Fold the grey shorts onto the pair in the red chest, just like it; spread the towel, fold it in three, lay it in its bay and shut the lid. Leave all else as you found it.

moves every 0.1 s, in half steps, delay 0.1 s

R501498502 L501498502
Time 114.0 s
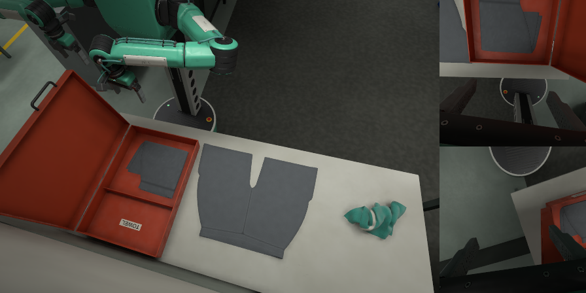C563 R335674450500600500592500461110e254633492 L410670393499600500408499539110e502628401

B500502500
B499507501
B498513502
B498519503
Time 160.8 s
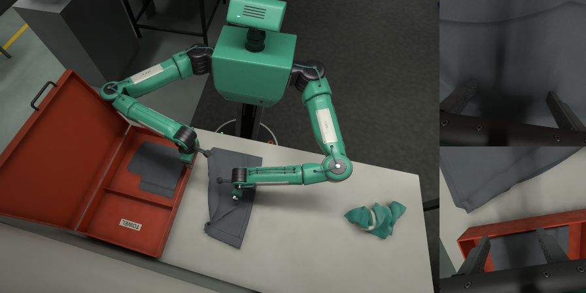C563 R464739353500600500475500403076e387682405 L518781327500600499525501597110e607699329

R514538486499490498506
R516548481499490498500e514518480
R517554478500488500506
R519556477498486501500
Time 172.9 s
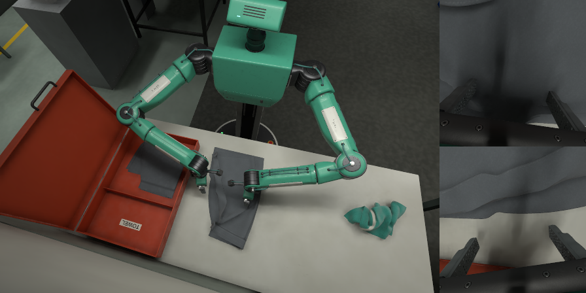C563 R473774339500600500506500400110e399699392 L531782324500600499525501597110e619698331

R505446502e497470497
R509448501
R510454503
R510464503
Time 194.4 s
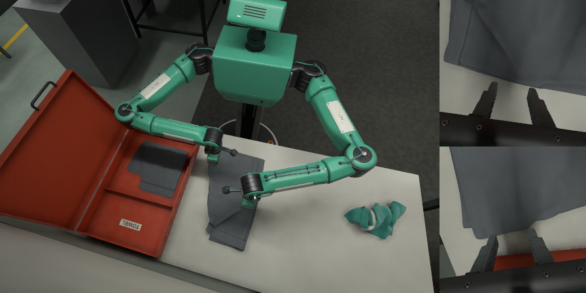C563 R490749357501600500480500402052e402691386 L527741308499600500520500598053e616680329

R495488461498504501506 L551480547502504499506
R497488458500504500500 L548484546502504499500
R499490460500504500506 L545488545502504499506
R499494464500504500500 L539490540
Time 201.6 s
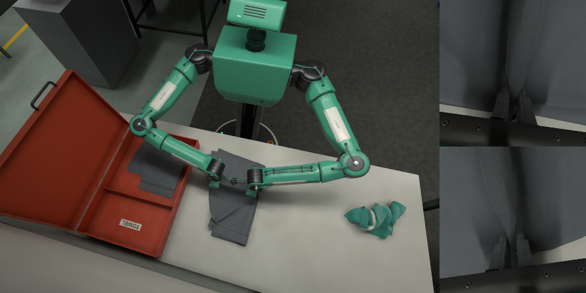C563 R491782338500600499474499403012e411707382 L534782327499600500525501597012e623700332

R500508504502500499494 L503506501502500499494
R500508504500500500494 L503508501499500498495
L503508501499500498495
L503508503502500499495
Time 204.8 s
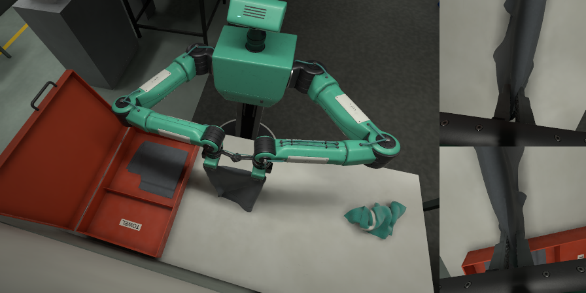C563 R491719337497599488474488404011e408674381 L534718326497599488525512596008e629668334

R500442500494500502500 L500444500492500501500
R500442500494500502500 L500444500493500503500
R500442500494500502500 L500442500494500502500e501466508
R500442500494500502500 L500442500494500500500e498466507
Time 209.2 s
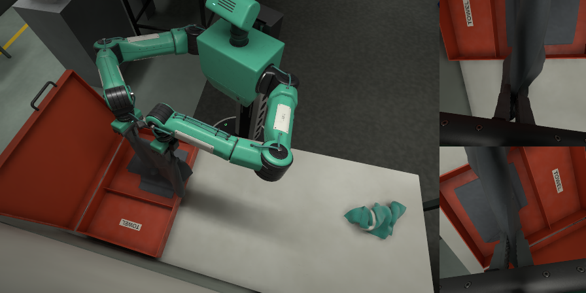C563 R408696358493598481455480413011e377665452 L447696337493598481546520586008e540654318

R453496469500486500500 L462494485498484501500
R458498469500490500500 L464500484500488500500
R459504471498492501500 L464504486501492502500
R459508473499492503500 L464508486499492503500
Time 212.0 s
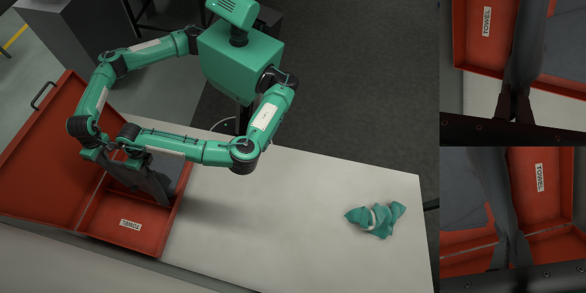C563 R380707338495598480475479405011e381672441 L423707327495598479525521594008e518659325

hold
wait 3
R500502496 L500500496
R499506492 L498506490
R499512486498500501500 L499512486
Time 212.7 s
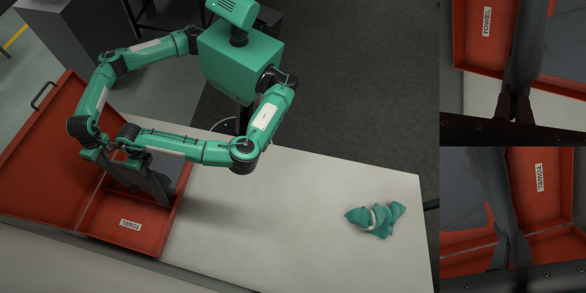C563 R379708337495598480475479405011e382672440 L423707326495598479525521594008e518660325

R497514482496500501500 L498514484499498503500
R498520484 L498518484497498503500
R499522486496500501500 L498524484
R498524490496500501500 L500526489496500501500
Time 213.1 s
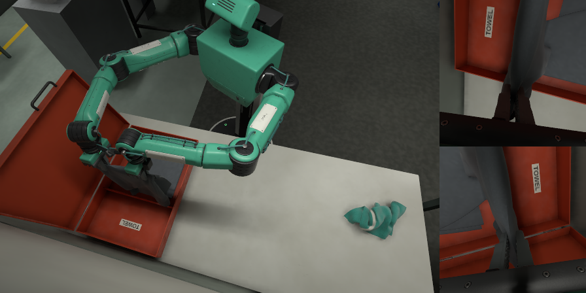C563 R378712333495597478475478406011e383675437 L422712322494597478524522594008e518663324

R500526496496500501500 L501526497
R505526507496500501500 L503526507496500501500
R506526515496500501500 L506526515496500501500
R506526521496500501500 L508524520496500501500
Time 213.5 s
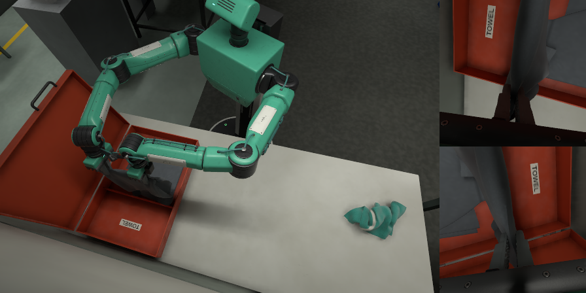C563 R378718333493597475475475406011e381678440 L422718322494597476524525594008e518666324

R507528523 L509526522496500501500
R509526522497498499500 L507526523e498506501
R509524522496500500500 L506526521499500503500
R509524522 L506522521497500503500
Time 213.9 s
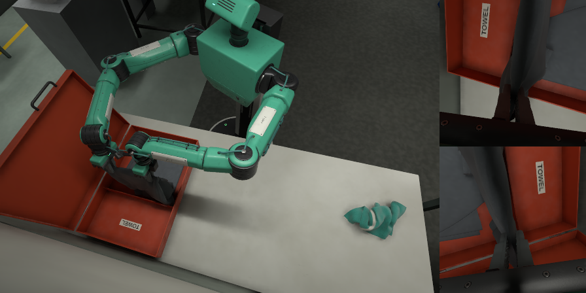C563 R379724337493596474476473407011e379681444 L423724325493596474524527593008e518667323

R507524523498500501500 L509524522
R509524522 L509522524498498501500
R508522525498500501500 L509522524498498501500
R509520524 L508520525496500501500
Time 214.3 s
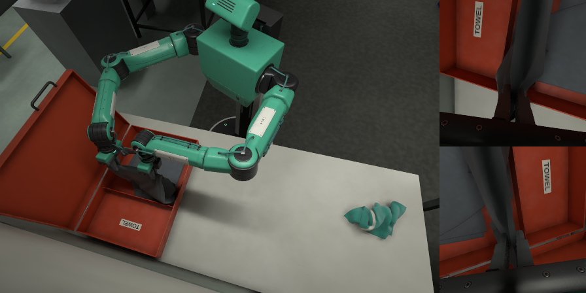C563 R381730342493596471476471408011e375685451 L424730331492596472523529593008e518670323

R508518527498500501500 L510518526
R510518526496498501500 L511518528498500501500
R509516529 L510516526498500501500
R510516531498500501500 L509514529496500501500
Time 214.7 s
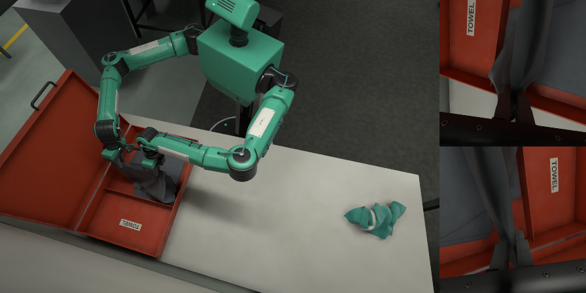C563 R382735347492595469476468408011e373688458 L426735336492595470524531592008e518671323

R510514531e492504524 L509514529
R512514530497500499500 L510514531498500501500
R512512530 L510512531498500501500
R510514531498500501500 L510512531496500501500
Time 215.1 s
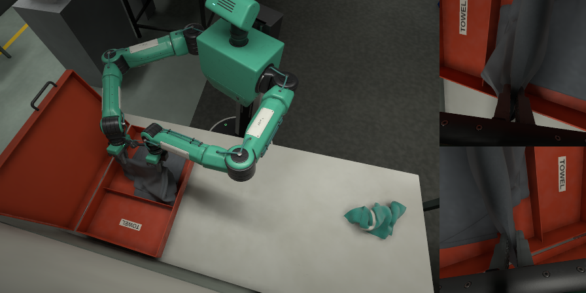C563 R384739354492594468476467409011e371689464 L427738343491594468524533591008e516673324

R509514529496500501500 L512512530
R512514530496500501500 L512514530496500501500e488500507
R512512530496500501500 L512514530
R510510531 L510512531496500501500
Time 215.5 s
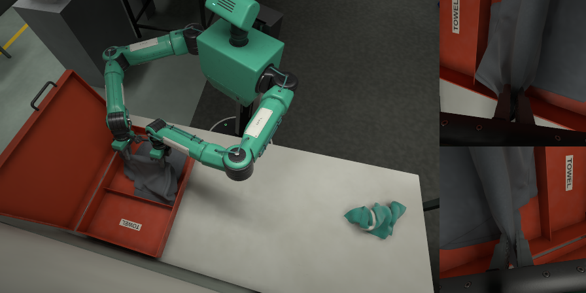C563 R385742360491593466476464410011e370690470 L429741348491594466523535591008e515673324

R509512529498500501500 L509512529496498501500
R510510526498500501500 L509510524
R511508522498500501500 L508506520498500501500
R508504514498500501500 L508504516
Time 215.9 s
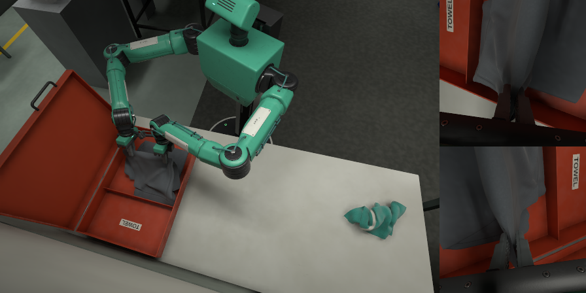C563 R387745366490593463477462410011e369692477 L430745355490593464523537590008e512674326

R506502510498500501500 L507502512498500501500
R505500507 L505500507
hold
hold
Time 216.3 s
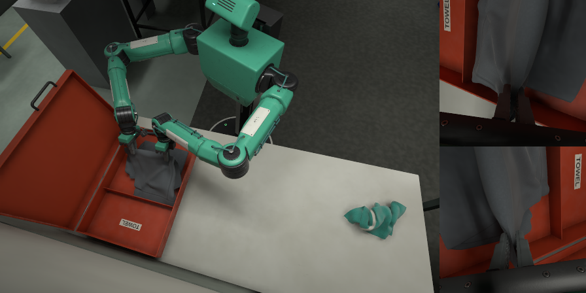C563 R388746368490592462477461411011e368693479 L431746357490592463523538589008e511674326

hold
R503498501
R503498503 L503498503
R503500507 L503500507498500501500
R503502514498500501500 L503504514
R505506517 L505506517496500501500
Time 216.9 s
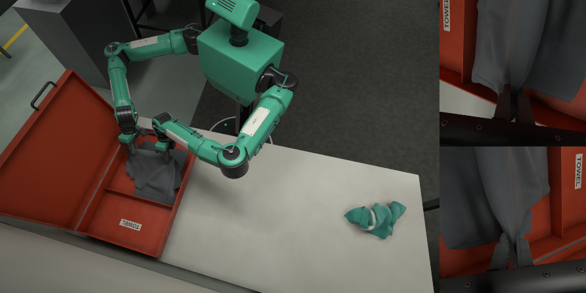C563 R387746369490592462477461411011e368693481 L431746358490592462523539589008e510675327

R505508524498500501500 L506508521
R506510528496500501500 L506510526496502501500
R506512528496500500500 L506514528
R506514528 L506516528496500501500
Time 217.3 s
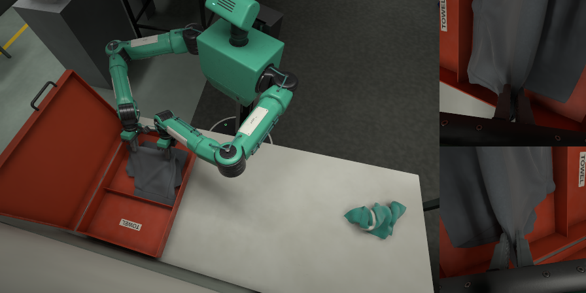C563 R388748374490591460477459412011e368694485 L431748362490591460523541588008e508676328

R508516527498500501500 L508516525497500503500
R508516525496500501500 L508518525496500501500
R507516523496500501500 L508518525496500501500
R507520523496500501500 L507518523496500501500e482504514
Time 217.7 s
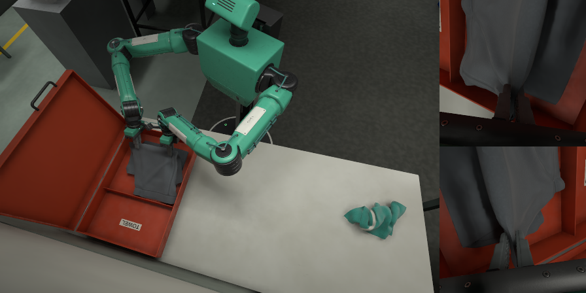C563 R389753380489590458477457413010e368696493 L432753369489590458523544587008e504679331

R509520522496500501500 L509520522496500501500e484510513
R509522522496500501500e502506521 L510522520496500501500e485516510
R510524520496500501500 L510524520496500501500
R509524518496500501500 L507524519497500503500
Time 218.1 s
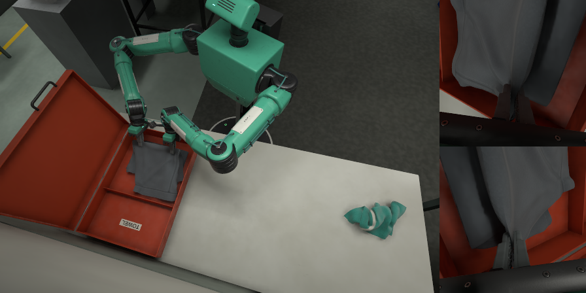C563 R390758384489589456477454414004e368698497 L433758373488589455523546586008e501680333

R507526519496500501500 L507528517496500501500
R506526515496500501500 L507526517496500501500
R507526512 L506526515
R507528512498500501500 L507526512
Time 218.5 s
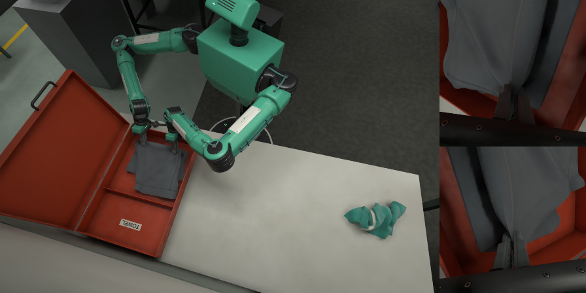C563 R391765388488587453478451415004e369701501 L434765377487587453522549584008e497686336

R506526510 L506526510498500501500
R506522510 L504522509
R503516507498500501500 L503518507
R502512506 L504512505
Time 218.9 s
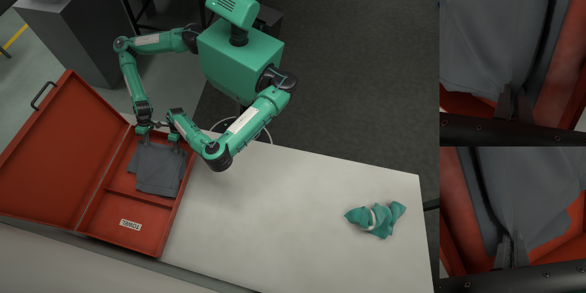C563 R392770390487587452478450416004e370703503 L435770379487587452522550584008e496689338

R503508503 L503508503
L503502501
hold
hold
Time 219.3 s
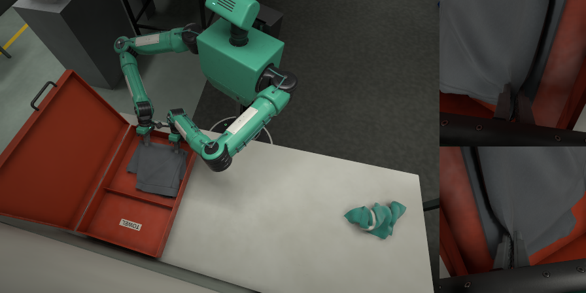C563 R392772391487587452478450416004e370703504 L435772379487587452522550584008e496690338

hold
hold
R501498497 L502500499
hold
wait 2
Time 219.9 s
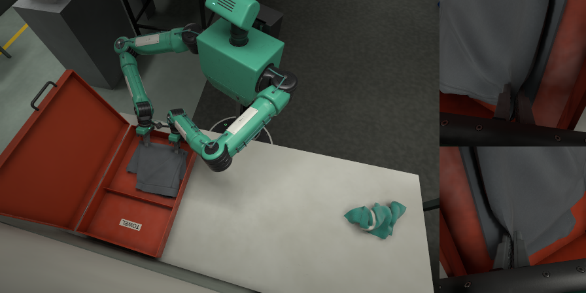C563 R392772391487587452478450416004e370703503 L435772379487587452522550584008e496690338

R501498504502500499500 L503498501500502500500
R500498506504502499500 L501500504502502499500
R499498509504502499500 L500500504504502499500
R500498511506502498500 L498500507506502498500
R500500511507502495500 L497498508507502497500e500498500
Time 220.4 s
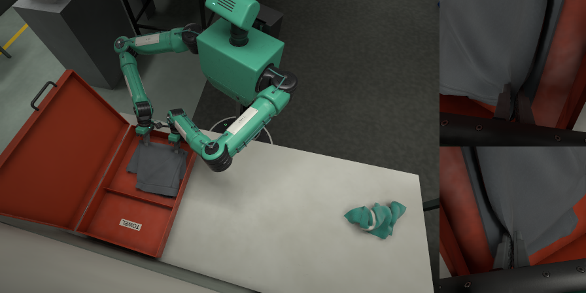C563 R391772392488588454477452415005e370703504 L435772380488588454524548584008e496691338

R500500511507502495500 L497498508507504497500e500498500
R500498511506502498500 L498500507506504498500
R501498508504502500500 L501500504504502499500
R501498504 L501498502
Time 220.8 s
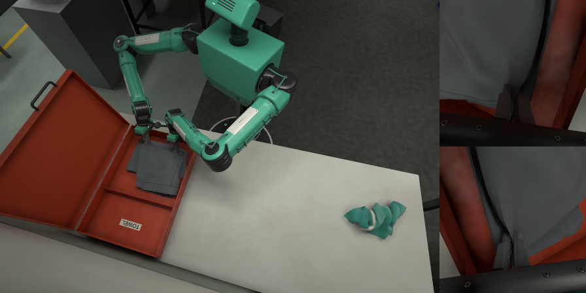C563 R391772394490590458474457414005e370702504 L434772381489590458526544586008e496690338

R503498501502500499500
hold
hold
R502498499500500500527 L503500501502500499526
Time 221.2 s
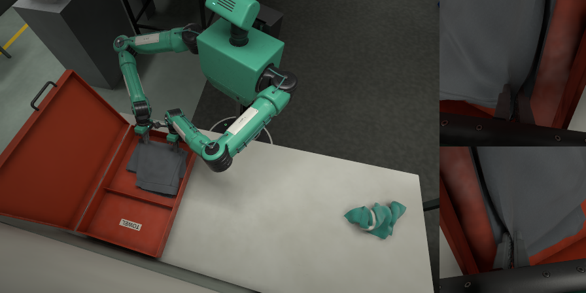C563 R391772394490591459474458413005e370702504 L434772381489590458527543586008e496690338

hold
hold
hold
hold
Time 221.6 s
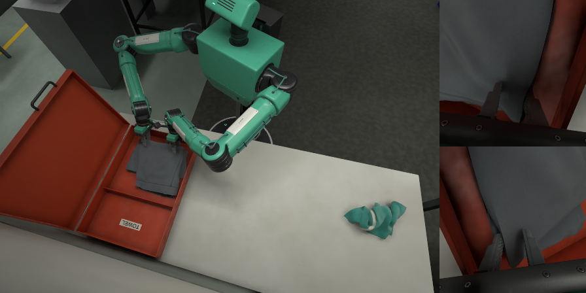C563 R390772394490591459474458413032e370702504 L433773381489591459527542587034e496690338

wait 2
R503494501 L503494501
R503490503 L503490503
R503486503 L504486505
R503480503 L504480505
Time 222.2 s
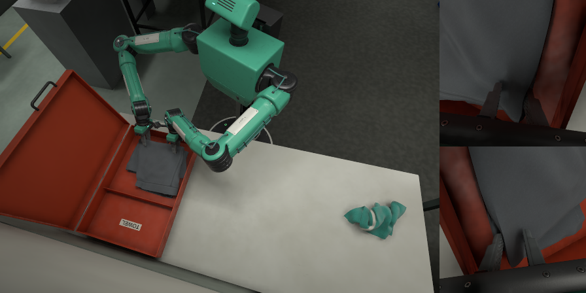C563 R390772394490591459474458413032e370702504 L434772382489591459527542587034e496690338

R504474505 L504474505
R504468509 L505468507
R504462511501500502500 L506464509501498502500
R507460512503500501500 L506460510503498501500
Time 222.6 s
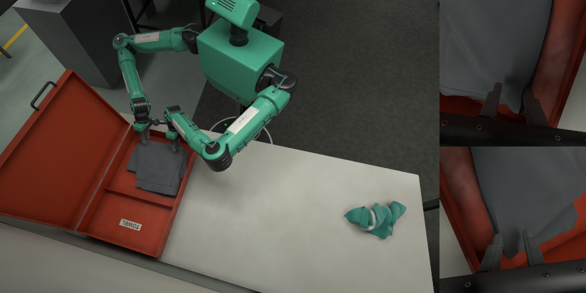C563 R391766396490591459474458413032e370700506 L434767383489591459527542587034e496687338

R510456513506496500500e496476501 L508456510506496500500e509478494
R512452515513494499500e494470491 L513454510513494499500e510478487
R517448517515494500500 L516450509514492499500
R523446519514492499500 L521444509514492499500
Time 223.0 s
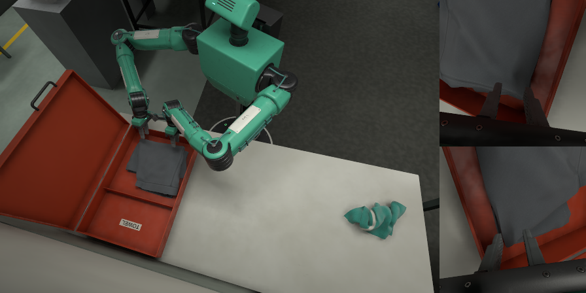C563 R392757399491593463476462411032e369694506 L435757385490593464524538590034e498683336

R525440520514492499500 L523440510514494499500
R528438521514494499500 L525438509513494499500
R529444519513494499500 L524444508512494497500
R524450517511494500500 L521452505510494498500
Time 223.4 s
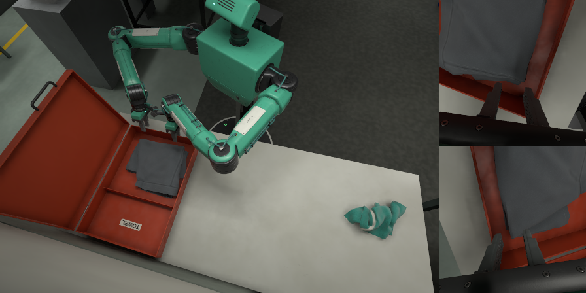C563 R398743404493596474481473405032e368688504 L440743388493596474519527595034e504678331

R518462512508496499500 L517462504508496499500
R514472509506498500500 L514472503
R510484505 L510484503502498499500
hold
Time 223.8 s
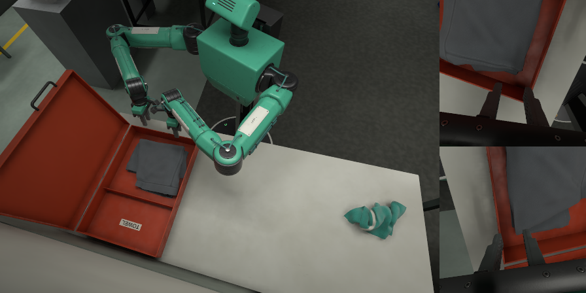C563 R401736406494598479484479404032e368685503 L443736388494598479517522596034e507675329

hold
hold
L496500489501502502503
R503498501 L487500477503502503507
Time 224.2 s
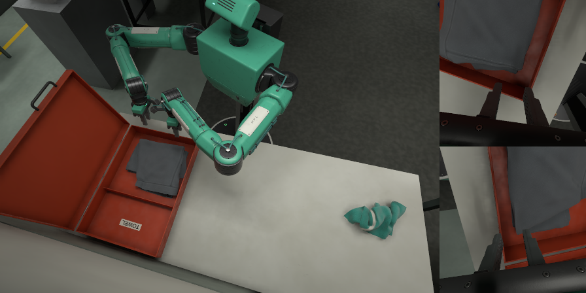C563 R401735406494598479484479404032e368685503 L443735388494598480516521596034e507675329

L479500463507502506500
L472502451507502508504e528504483
L465504443508504510500e529506482
L456506436509504512503
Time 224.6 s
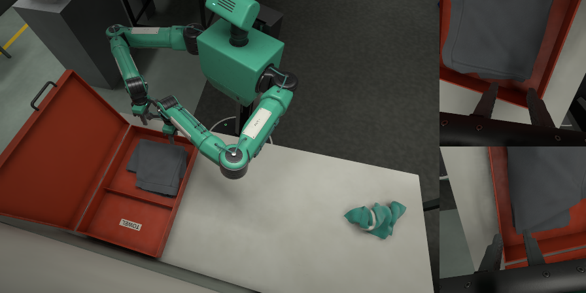C563 R401735406494598479484479404032e368686503 L436736377488598485517517597045e513677325

L453512435509504512500
L454514438509504512504
L453516441509504512500
L453518445511506511504
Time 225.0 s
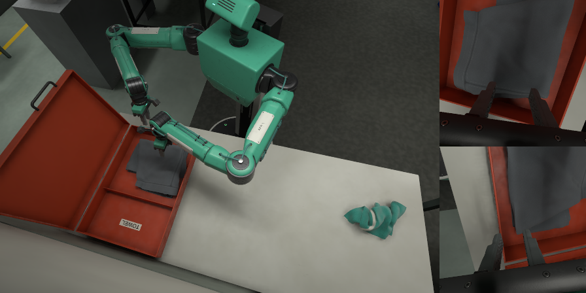C563 R401735406494598479484479404032e368686503 L427739365481598492519512597052e517681323

L454520449511506511500
L455522451510504513500e506526498
Re499494498 L454524454510504513500
L455524455509504512500
